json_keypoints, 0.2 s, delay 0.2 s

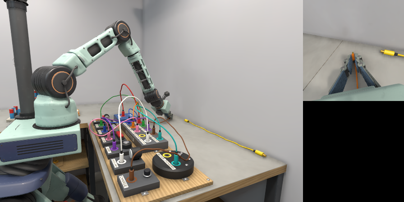R 658 306 9, 66 47 -58, 58 -81 0, 11. Base. Camera 86 -690 309, 40 90 -17, 92 -40 1
{"arm": {"points": [577.9, 249.5, 78.7, 648.7, 318.9, 9.5, 666.6, 293.9, 9.5]}, "base": [0.0, 0.0, 0.000]}

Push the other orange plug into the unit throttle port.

{"arm": {"points": [575.7, 250.4, 98.8, 649.4, 315.6, 29.5, 661.1, 299.4, 29.5]}}
